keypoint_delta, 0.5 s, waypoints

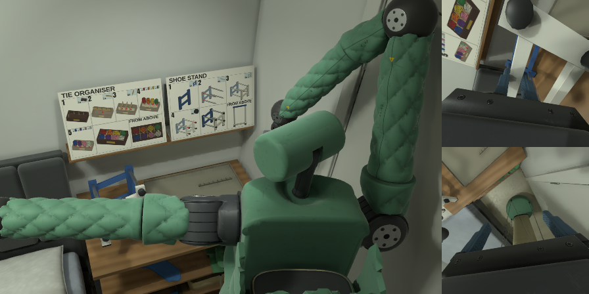R 260 998 1142, 0 100 0, 100 0 4, 110. L -316 1315 1196, -35 37 86, 32 91 -26, 23. Base. Camera 1579, 4 64 77, 100 -7 0

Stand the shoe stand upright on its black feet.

R500500500 L521571447487435521504473502 B500500500
